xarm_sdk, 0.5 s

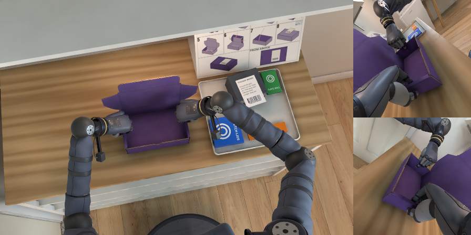R 548 -102 850, 11 1 -99, 22 98 4, 0, tips 15 38 124, 16 57 126, 7 45 63, -10 42 56, -22 42 51. L 561 122 850, 11 -2 -99, -12 99 -4, 0, tips 15 -35 124, 17 -54 124, 6 -45 62, -10 -43 56, -22 -42 50. Base. Camera 152 39 2115, 31 -9 -95, -25 -97 1
right.set_servo_cartesian([548.4, -102.1, 850.3, 177.8, 6.0, 167.1])
right.set_gripper_position(0)
right.move_thumb(15.2, 37.6, 124.0)
right.move_index(15.9, 57.0, 125.8)
right.move_middle(6.7, 44.9, 62.9)
right.move_ring(-9.8, 41.9, 56.2)
right.move_little(-21.7, 41.6, 51.4)
left.set_servo_cartesian([560.5, 122.4, 849.8, -177.9, 5.9, -173.0])
left.set_gripper_position(0)
left.move_thumb(15.0, -34.9, 123.8)
left.move_index(17.4, -54.3, 124.2)
left.move_middle(6.4, -45.2, 62.0)
left.move_ring(-10.2, -43.0, 56.0)
left.move_little(-21.8, -41.6, 50.3)
base.move(0.0, 0.0, 0.0)

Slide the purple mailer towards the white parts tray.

right.set_servo_cartesian([548.1, -102.2, 850.5, 177.9, 6.0, 167.1])
right.set_gripper_position(53)
right.move_thumb(14.9, 31.9, 124.2)
right.move_index(14.7, 64.0, 126.0)
right.move_middle(6.6, 45.0, 63.2)
right.move_ring(-9.8, 41.1, 56.2)
right.move_little(-21.4, 41.6, 51.4)
left.set_servo_cartesian([560.2, 122.4, 850.0, -177.9, 5.8, -173.0])
left.set_gripper_position(66)
left.move_thumb(14.8, -29.2, 123.9)
left.move_index(16.3, -61.3, 124.5)
left.move_middle(6.3, -45.0, 62.2)
left.move_ring(-10.4, -43.4, 56.4)
left.move_little(-21.4, -41.6, 50.2)
base.move(-0.2, 0.0, 0.0)
